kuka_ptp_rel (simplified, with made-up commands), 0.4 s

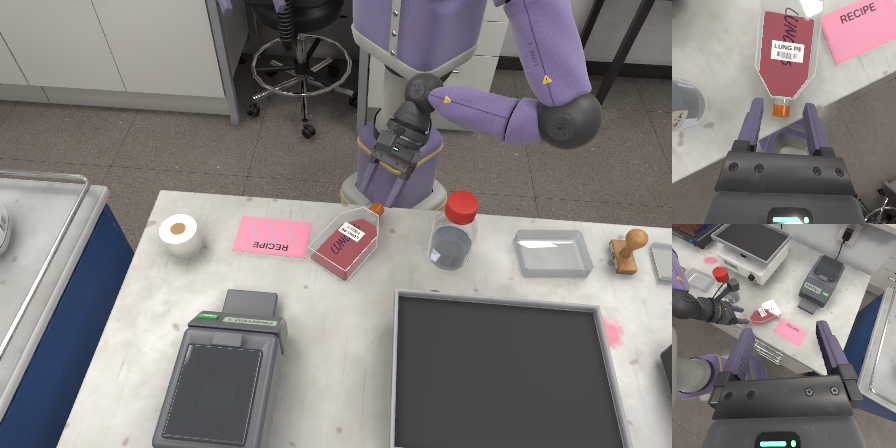R joints 30 56 -19 138 -88 59 -25, 290 -53 343, 28 85 -45, 96 -21 20, 68. L joints 4 51 -72 131 -23 -84 -86, 215 151 66, 62 14 -77, 23 -97 0, 44. Torso joints 543. Camera 640 556 733, -39 -47 -79, -77 64 0

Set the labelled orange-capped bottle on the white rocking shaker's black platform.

R: PTP_REL {A1 0.02, A2 -0.02, A3 -0.02, A4 -0.05, A5 0.01, A6 0.01, A7 -0.03}
L: PTP_REL {A1 -0.90, A2 -2.75, A3 -1.04, A4 -9.31, A5 -3.07, A6 5.99, A7 3.62}
